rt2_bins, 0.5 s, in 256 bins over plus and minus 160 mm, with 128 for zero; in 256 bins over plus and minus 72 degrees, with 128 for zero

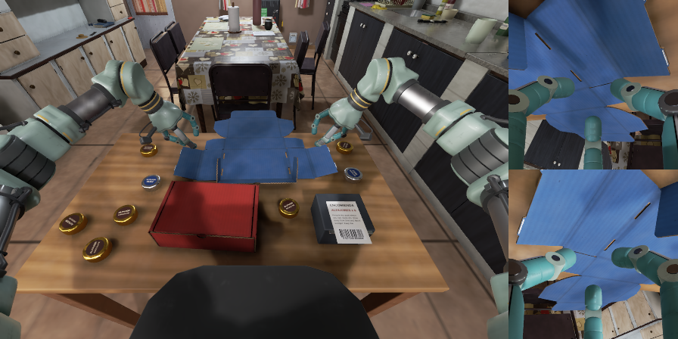R 660 -217 108, 18 40 -90, -10 92 39, 40, tips 0 -27 146, 25 14 146, -24 14 147. L 651 209 105, 20 -39 -90, 5 92 -39, 40, tips 0 27 147, 25 -14 147, -25 -15 147. Base. Head 0 45. Camera 107 0 517, 70 0 -71, 0 -100 0

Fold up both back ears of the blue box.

0 183 149 97 124 107 127 183 128 128 128 128 128 128 128 128 128 184 110 96 133 107 129 181 128 129 128 128 128 128 128 128 128 128 128 128 128 128
